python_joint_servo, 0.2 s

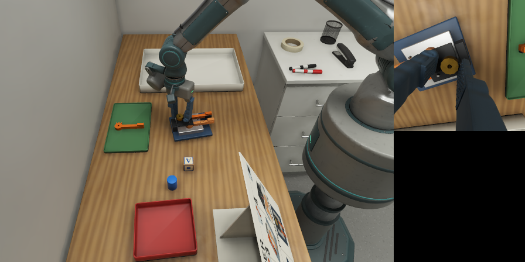R joints -15 52 88 0 40 104, 630 164 68, 0 0 -100, 100 2 0, 33. Torso joints 252. Base. Camera 282 788 736, 27 -63 -73, -91 -42 3
arm.servo_j([-0.269, 0.905, 1.529, -0.004, 0.701, 1.824])
arm.gripper.move(0.033)
torso.move(0.252)
base.move(0.000, 0.000, 0.000)

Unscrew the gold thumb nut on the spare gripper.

arm.servo_j([-0.259, 0.895, 1.560, 0.004, 0.675, 2.310])
